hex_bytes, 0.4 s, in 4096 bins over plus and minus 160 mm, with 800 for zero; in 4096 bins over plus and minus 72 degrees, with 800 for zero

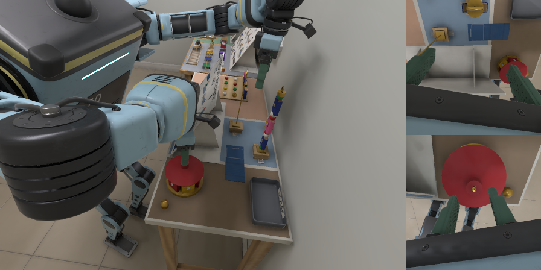R -34 472 420, 0 100 0, 19 0 -98, 46. L 195 279 574, 0 100 0, -37 0 -93, 110. Base. Camera 614, 4 68 73, 100 -5 0

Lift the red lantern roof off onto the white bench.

80E8018297FE7FE811954800800800800800800000800800800
